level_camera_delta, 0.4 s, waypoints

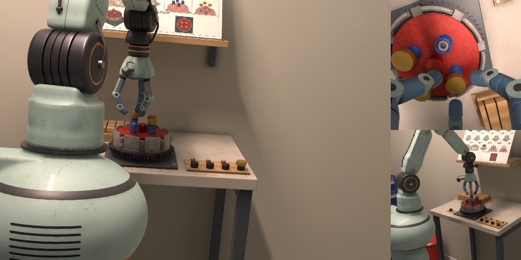R -140 302 1423, 0 100 0, -74 0 68, 38, tips 0 -27 147, 24 13 146, -23 13 147. Base. Camera 431, 2 24 97, 100 -9 0

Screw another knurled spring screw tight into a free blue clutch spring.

R500501500499390499494t500502500i498499500m502499500 B500500500
